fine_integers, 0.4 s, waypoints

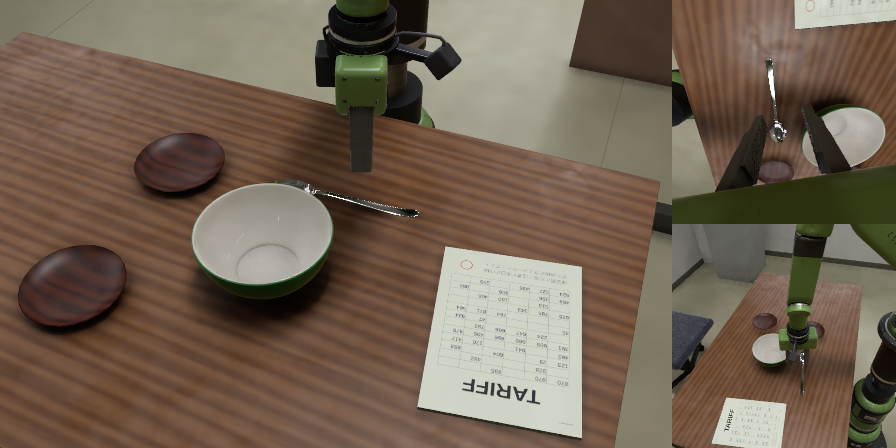R 156 272 788, 0 0 -100, 42 91 0, 46. Camera 396 833 1296, -24 -66 -71, -93 37 -3
15576,27160,78815,6679,30660,-20,4603

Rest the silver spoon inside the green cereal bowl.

13451,25979,70611,9260,30059,97,3303
